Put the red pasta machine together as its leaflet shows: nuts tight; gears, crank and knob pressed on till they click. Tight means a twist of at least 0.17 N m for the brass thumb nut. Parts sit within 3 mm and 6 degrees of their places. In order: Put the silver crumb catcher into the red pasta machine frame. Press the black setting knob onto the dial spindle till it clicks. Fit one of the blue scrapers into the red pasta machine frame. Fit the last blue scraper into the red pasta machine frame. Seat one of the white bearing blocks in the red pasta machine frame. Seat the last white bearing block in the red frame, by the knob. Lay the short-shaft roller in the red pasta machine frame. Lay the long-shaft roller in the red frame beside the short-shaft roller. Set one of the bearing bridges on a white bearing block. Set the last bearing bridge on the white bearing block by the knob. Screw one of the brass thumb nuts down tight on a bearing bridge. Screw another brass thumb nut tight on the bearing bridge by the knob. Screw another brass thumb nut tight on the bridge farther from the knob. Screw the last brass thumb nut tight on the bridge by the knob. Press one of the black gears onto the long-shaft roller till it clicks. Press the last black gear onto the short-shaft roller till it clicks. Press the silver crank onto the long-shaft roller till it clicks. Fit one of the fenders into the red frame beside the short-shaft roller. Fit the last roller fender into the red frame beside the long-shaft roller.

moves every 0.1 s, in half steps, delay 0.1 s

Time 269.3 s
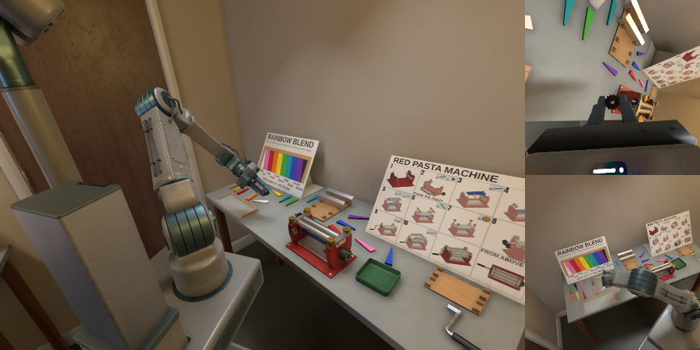C523 R489620476570567475565426483025e418518439

R542514360452464470500
R548522373458466471500
R547526403469474477500e417588535
R540526435480482485500
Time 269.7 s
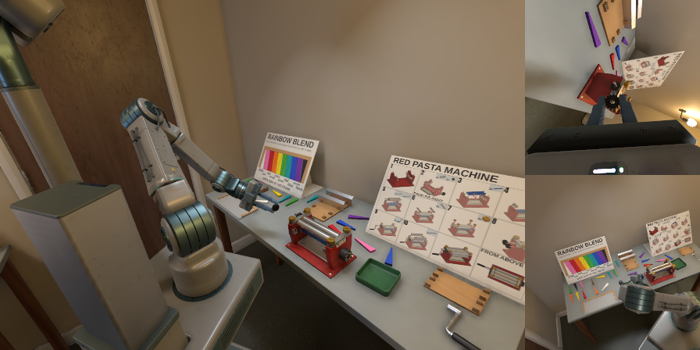C523 R499623449587543476548415522025e405524439

R525518468
R512508488496496497500
R505502497
hold
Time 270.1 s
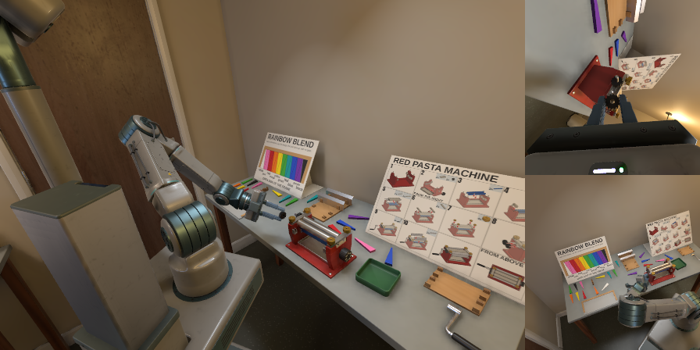C523 R503626443590538479543415530025e396537444

hold
hold
hold
R505504502
R512508503499498503500
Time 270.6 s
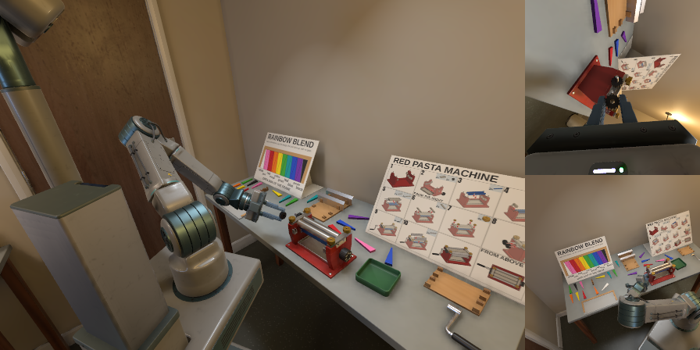C523 R503627443590537479542414530025e395537444

R520514506
R526516508499498503500
R525516506
R523514502
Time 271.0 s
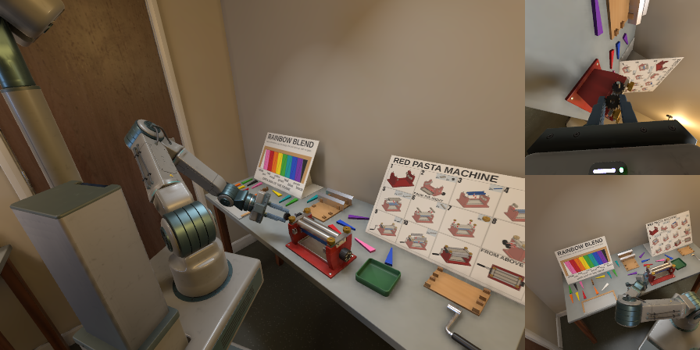C523 R508629444590539480543415531025e397541448

R521510492
R518504487
R514500487
R508500489
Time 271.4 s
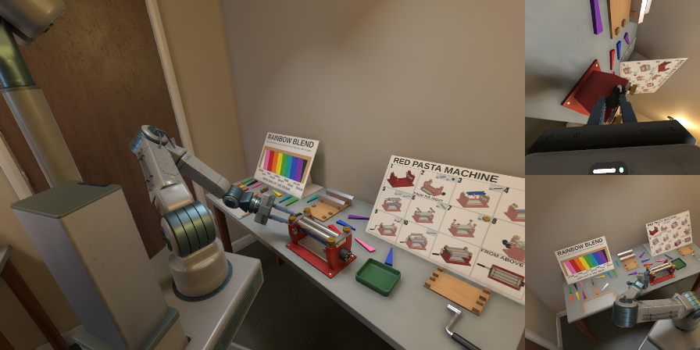C523 R512631443590539480543415531025e397546452

R506500493
hold
R502500499
hold
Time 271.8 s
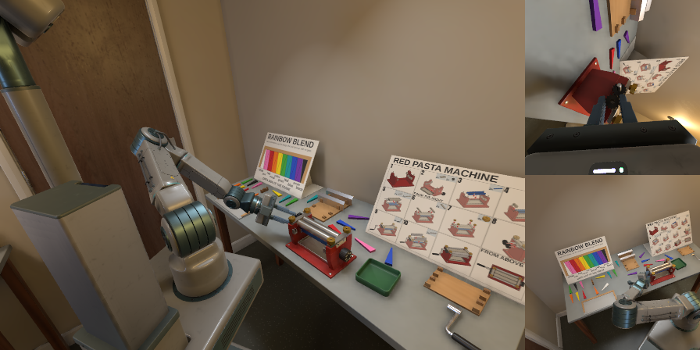C523 R512631442590539480543415531025e396548452

hold
R501500497
R503500496
R504500494
R506500490
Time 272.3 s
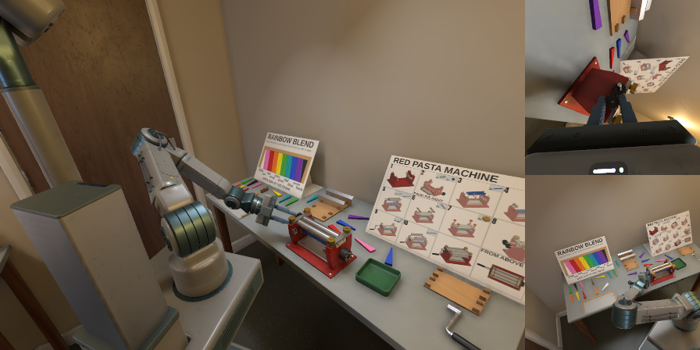C523 R513631441590539480543415531025e396549452

R506500490
Re493516503
R507498492
hold
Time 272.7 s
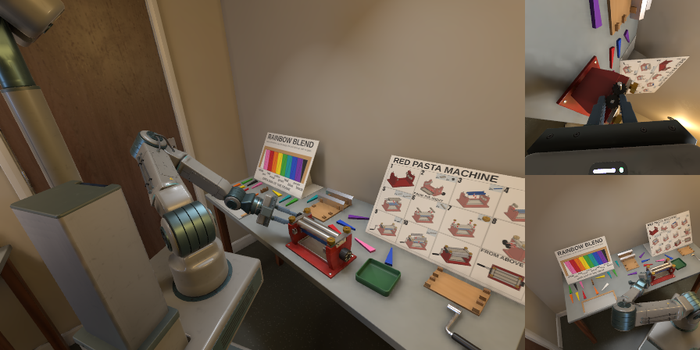C523 R513631441590539480543415531025e395551453

hold
R506500490
hold
hold
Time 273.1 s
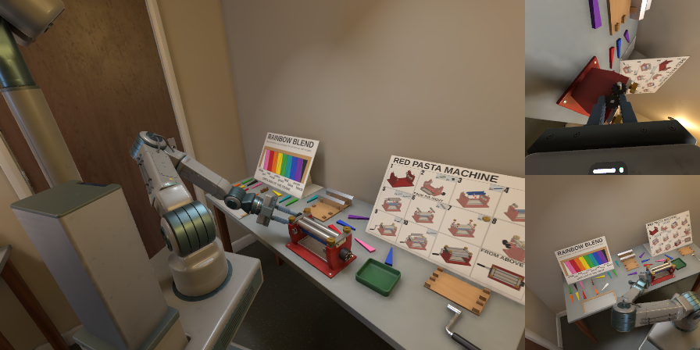C523 R513631441590539481543415531025e394551453

R506498493
R503498496
R500500500
R495500504
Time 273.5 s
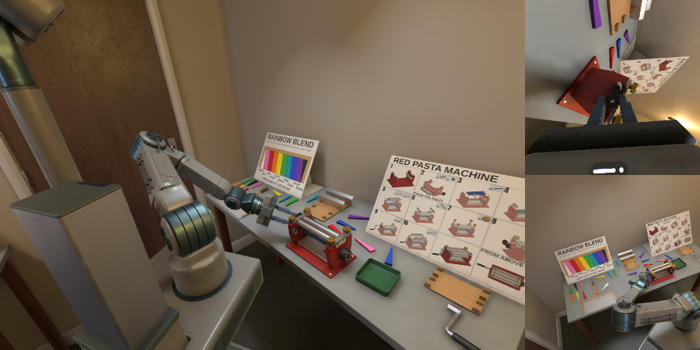C523 R513631441590539481543415531025e395551453

R493500508
R494498510
hold
R494500507
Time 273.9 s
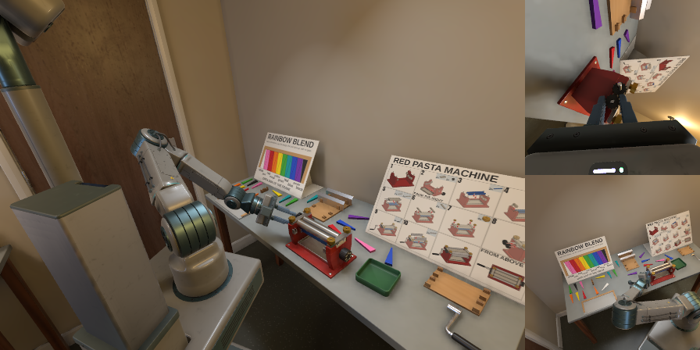C523 R513631441590539479544415531025e396549452

R494500507
hold
hold
R496500506
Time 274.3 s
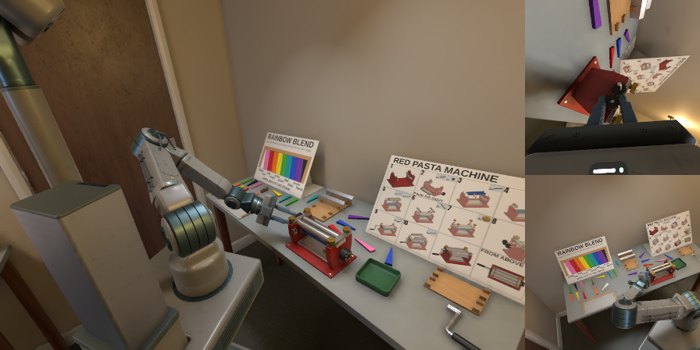C523 R513631441590539479544415531025e396549453

R497500504500498500510
R499500503500498500508
hold
R503500496
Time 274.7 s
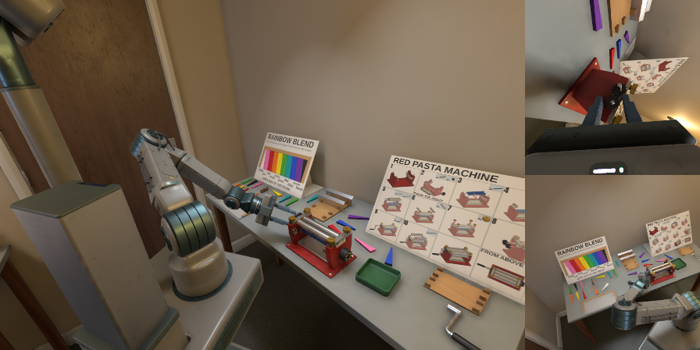C523 R512631442590539480543415531035e395549452

hold
hold
R500500500500502500500
hold
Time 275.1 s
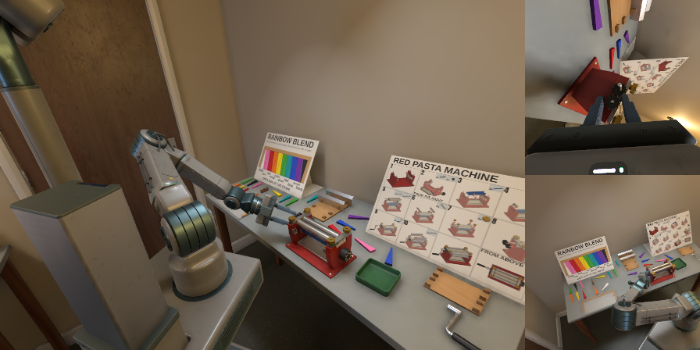C523 R513631441590539480543415531033e395550452

hold
R494496501
R486492502
R478490504
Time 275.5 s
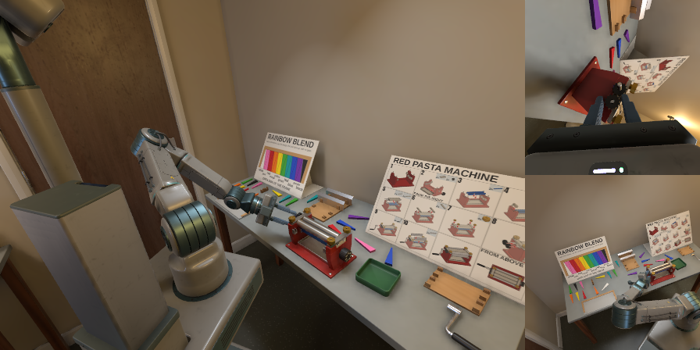C523 R512631441590539479544415531033e396548452

R472488507
R463482506501504502500
R457474498504514503500
R454464482510538506500
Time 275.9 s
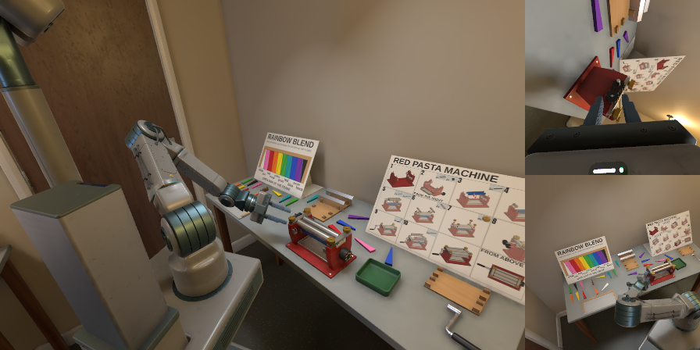C523 R508629442590539479544415531033e397539447

R455456466516562510500
R477458447522580514500e607412465
R502468435524586513491e604442482
R525478431527590509500e605464497
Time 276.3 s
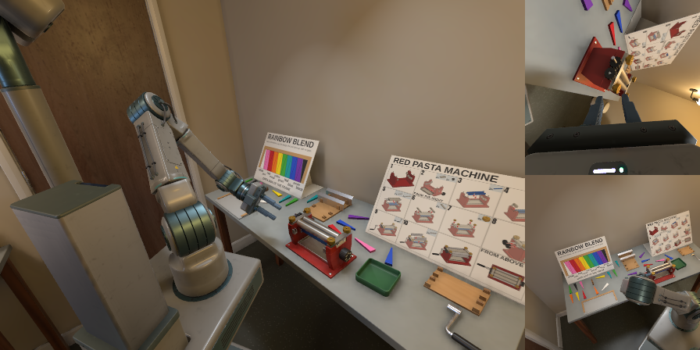C523 R499620436574548453556417503033e413519438

R536484432529590504500e605476501
R545488432530590499500e603484502
R551490434530588497500e600490501
R556492436530588493500e599496499
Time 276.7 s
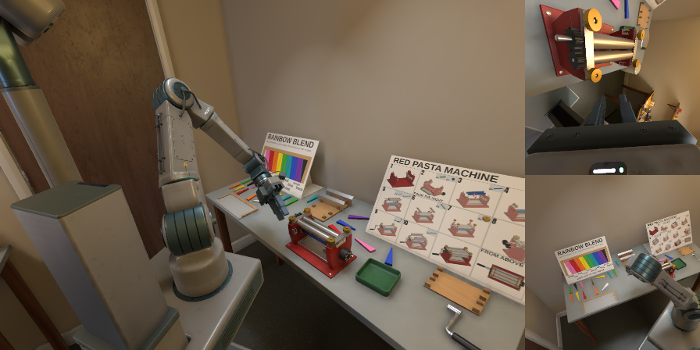C523 R505617423533563430545424453024e434513438

R563494437527588487500e598502498
R567496437525586482500e600510497
R572498437523586478500e599514495
R578502436519586475500e599520495
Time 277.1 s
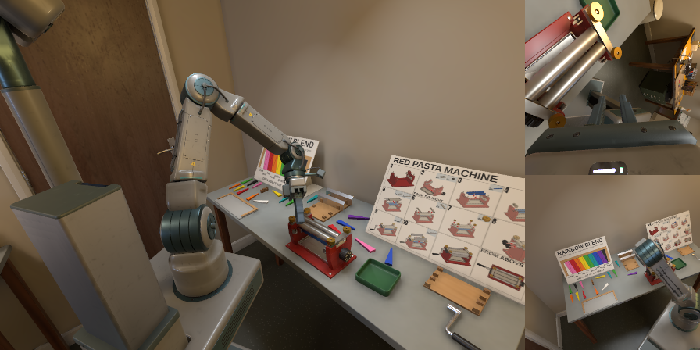C523 R518615410495576435499435424024e455514437

R583504436516586473500e602526491
R588504434510586471500e601532490
R590506433507586468500e600538488
R595510430502584466500e601546485
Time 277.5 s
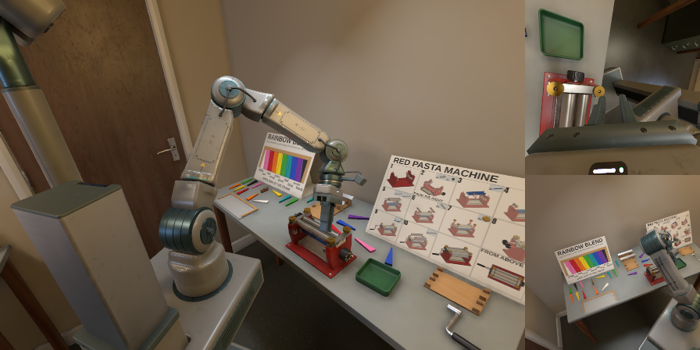C523 R535616397476586454443449435024e476519436

R600512430495584467500e601554483
R602514430490584469500e601566481
R604518426485586469500e603576473
R607524423480586472500e605588465
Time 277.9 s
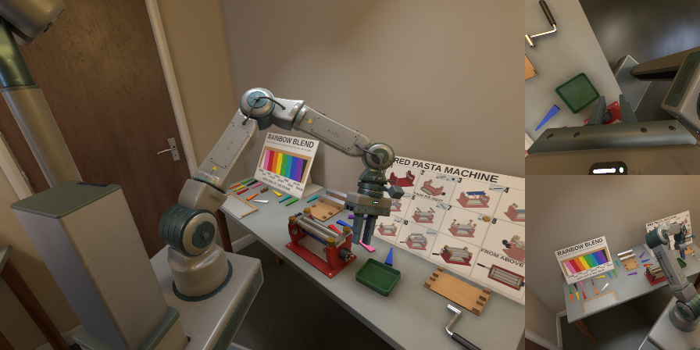C523 R552617385473591467410464476024e497530432

R608528420475584476500e606600454
R609536422473582480500e607610436
R605544423471580485500e602620416
R593558429473572491500e592622399
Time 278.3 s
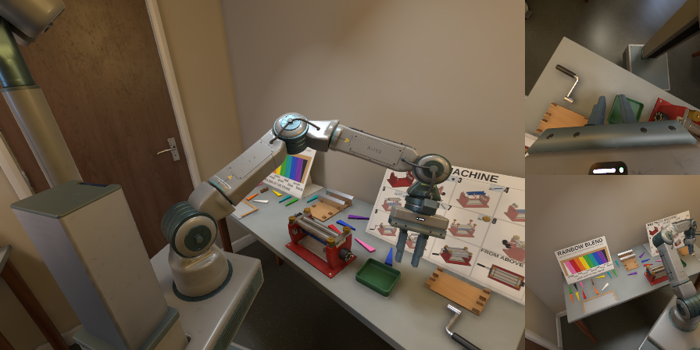C523 R574622369471591471409483537024e519550423

R582570439476562496500
R561574456481546498500
R540572472487530500500
R521550488493514499500
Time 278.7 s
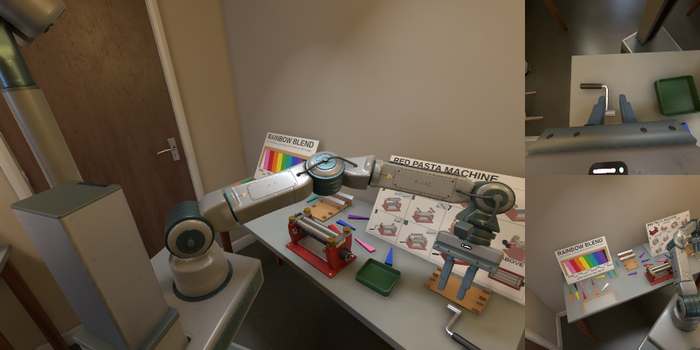C523 R594636354461587471439499579024e535574400

R510524498
R503504501
hold
hold
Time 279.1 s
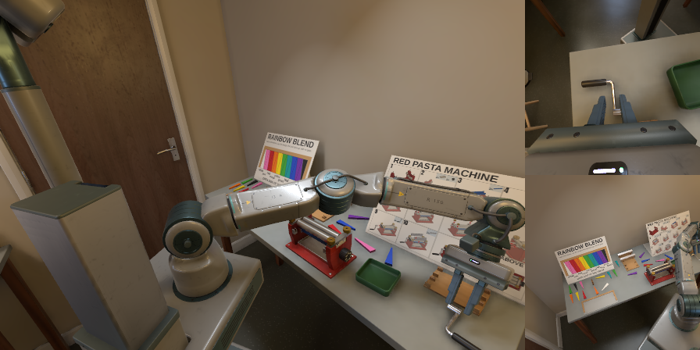C523 R597643353459587471445501583024e537581393

R499508503
R500520504
R499534507500498500500
R499542503
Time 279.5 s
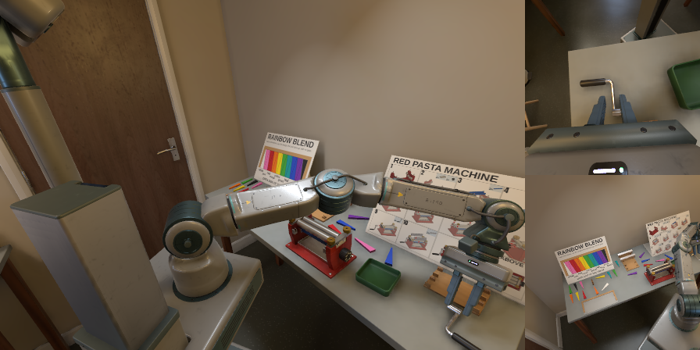C523 R597645353459587471444501583024e537582394

R499540503500498500500
R500530500
R500516500
R500508500
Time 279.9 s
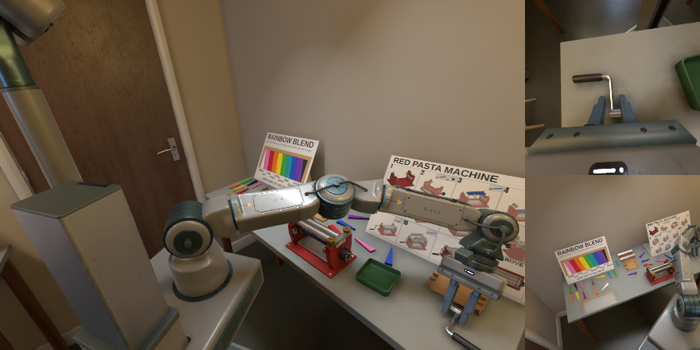C523 R597652354460587471443501582024e537585394

hold
hold
hold
R500504500
R500502500500500500476
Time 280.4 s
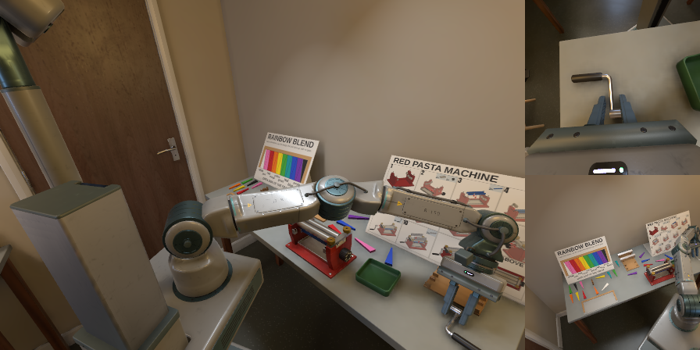C523 R597653354460587471443501582024e537586393

hold
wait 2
R499500498
R499486498
R500470500
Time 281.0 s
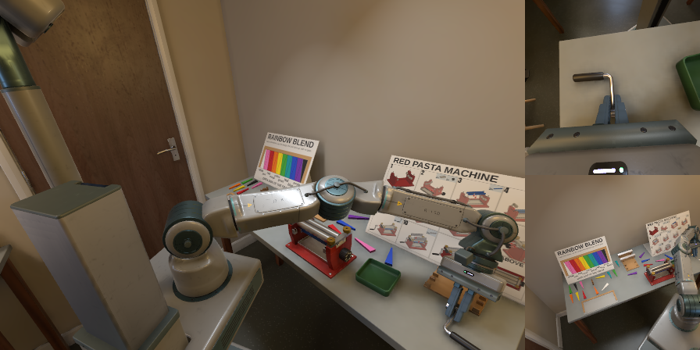C523 R597653354459587471443501582007e537586394

R496456506501496497500e497472526
R491448513503490496500
R479426534506478493500
R462408556508464489500
